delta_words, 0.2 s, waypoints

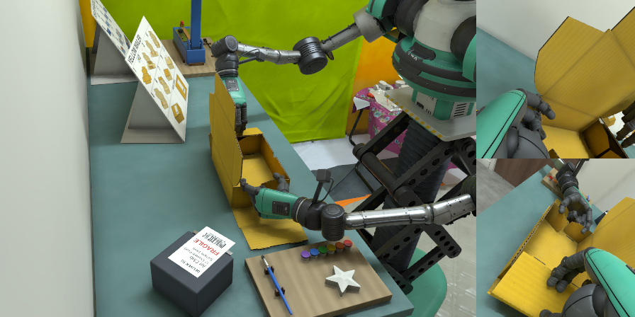R 20 596 1049, 0 100 0, 25 -1 -97, 30, tips 15 24 125, 24 69 125, 7 69 125, -10 40 67, -21 39 59. L 82 623 828, -22 17 96, 97 0 22, 45, tips 21 -6 124, 15 -89 124, 6 -44 74, -10 -41 66, -21 -39 59. Base. Camera 689, 2 56 83, 100 -4 0

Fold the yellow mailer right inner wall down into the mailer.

R left 1 up 10 away 1 tipnear 2 tipright 1 open 11t500493500i500509500m500508501r500500500l501500499 L right 1 down 7 near 1 tipright 1 open 1t496500500i497499499m500500500r500500500l499500500 B500500500
